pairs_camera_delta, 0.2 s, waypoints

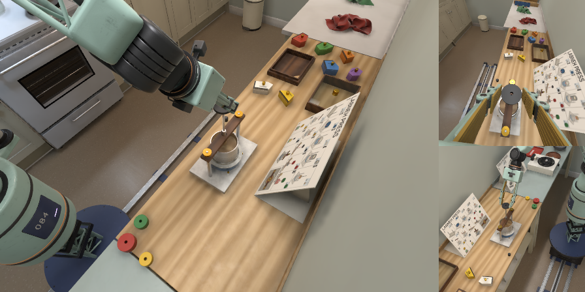R 7 -129 669, 35 3 94, 84 44 -33, 60. Base. Camera 1626, -3 -56 -83

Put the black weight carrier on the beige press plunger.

position x=+1 y=+9 z=+13 rotation rx=+0.2 ry=-0.1 rz=+0.0 grip=-10 | base forward=+0 left=+1 turn_left=+0.0
